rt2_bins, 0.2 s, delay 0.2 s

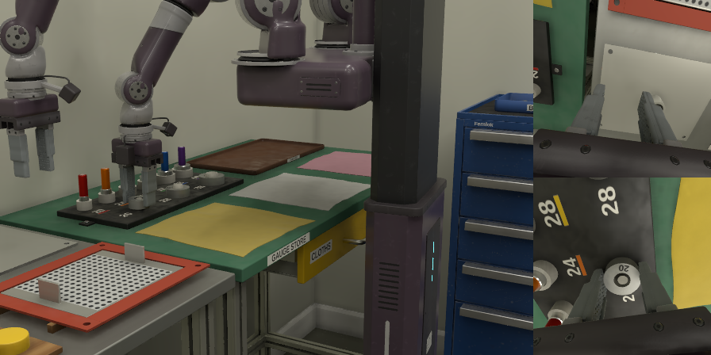R 366 166 877, 0 0 -100, -99 10 0, 43. L 409 411 989, -1 -1 -100, 11 99 -1, 44. Base. Camera -466 1356 1262, 40 -88 -23, -91 -41 -1

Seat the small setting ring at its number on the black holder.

0 128 128 124 128 128 128 166 128 128 128 128 128 128 135 128 128 128
